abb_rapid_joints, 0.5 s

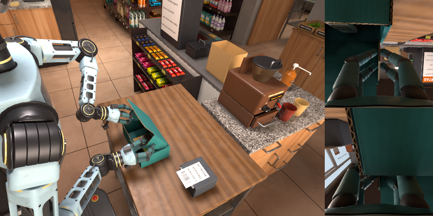R joints -24 24 -39 112 -97 -52 16, 417 -155 111, 99 -12 0, 12 99 2, 0, tips 19 -6 130, 19 6 130, -19 6 130, -19 -6 130. L joints 77 21 -127 125 -5 -98 33, 425 46 134, 90 -6 -42, 6 100 -2, 3, tips 18 9 131, 19 -10 131, -19 -10 131, -19 10 131. Torso joints 817. Base. Camera 145 -584 792, 44 60 -66, 84 -54 6
T_ROB_R: MoveAbsJ [-23.9,23.8,-38.6,111.5,-97.4,-51.7,16.3], vmax, fine, tool0;
T_ROB_R: g_MoveTo 0.0;
T_ROB_R: Set_thumb [18.5,-6.1,129.8];
T_ROB_R: Set_index [18.6,6.2,130.2];
T_ROB_R: Set_middle [-18.6,6.4,130.2];
T_ROB_R: Set_ring [-18.6,-6.1,130.3];
T_ROB_L: MoveAbsJ [76.8,20.8,-126.9,124.8,-4.7,-98.1,33.0], vmax, fine, tool0;
T_ROB_L: g_MoveTo 3.2;
T_ROB_L: Set_thumb [18.5,9.4,131.5];
T_ROB_L: Set_index [18.6,-9.9,130.9];
T_ROB_L: Set_middle [-18.6,-9.6,130.8];
T_ROB_L: Set_ring [-18.6,9.5,131.0];
Set_torso [817.1];
Set_base [0.0,0.0,0.0];

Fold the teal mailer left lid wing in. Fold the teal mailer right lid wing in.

T_ROB_R: MoveAbsJ [-23.8,23.7,-38.8,111.3,-97.5,-51.7,16.3], vmax, fine, tool0;
T_ROB_R: Set_thumb [18.5,16.0,115.5];
T_ROB_R: Set_index [18.6,-26.6,106.4];
T_ROB_R: Set_middle [-18.6,-26.6,105.2];
T_ROB_R: Set_ring [-18.6,26.3,105.7];
T_ROB_L: MoveAbsJ [88.0,38.9,-137.8,141.6,-14.8,-84.6,25.1], vmax, fine, tool0;
T_ROB_L: g_MoveTo 66.3;
T_ROB_L: Set_thumb [18.5,44.0,130.5];
T_ROB_L: Set_index [18.6,-41.8,131.1];
T_ROB_L: Set_middle [-18.6,-42.0,131.0];
T_ROB_L: Set_ring [-18.6,41.7,131.1];
Set_torso [818.1];
Set_base [0.1,0.1,0.0];
